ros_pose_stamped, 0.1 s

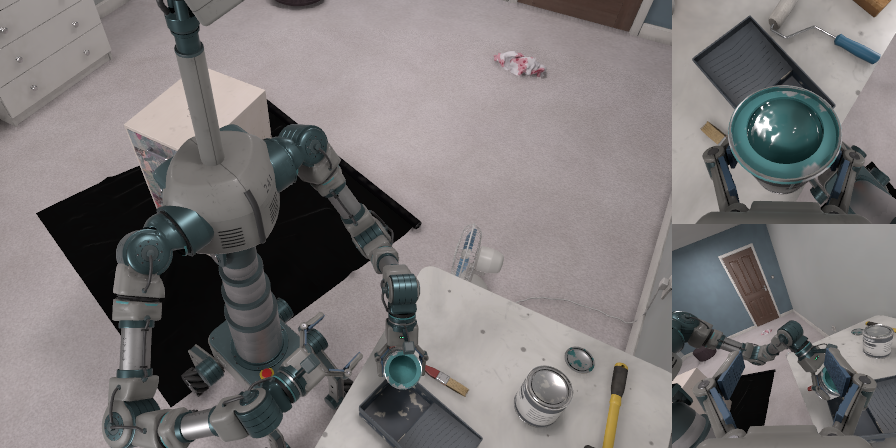R 454 -67 402, -4 100 -7, 95 1 -30, 96. L 527 65 133, 39 -38 -84, -70 -71 0, 86. Base. Camera 824 -447 1399, -45 45 -77, 72 70 -1
right_pose: {position: {x: 0.4542, y: -0.0668, z: 0.4025}, orientation: {x: -0.582, y: -0.443, z: -0.394, w: 0.556}}
right_gripper: {position: 0.0960}
left_pose: {position: {x: 0.5266, y: 0.0645, z: 0.1330}, orientation: {x: 0.888, y: -0.362, z: 0.262, w: 0.107}}
left_gripper: {position: 0.0858}
base: {forward: 0.0000, left: 0.0000, turn_left: 0.000}

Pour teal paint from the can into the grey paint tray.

right_pose: {position: {x: 0.4540, y: -0.0669, z: 0.4026}, orientation: {x: -0.582, y: -0.444, z: -0.394, w: 0.556}}
left_pose: {position: {x: 0.5255, y: 0.0660, z: 0.1335}, orientation: {x: 0.899, y: -0.367, z: 0.222, w: 0.090}}
left_gripper: {position: 0.0700}
base: {forward: -0.0001, left: 0.0000, turn_left: 0.000}
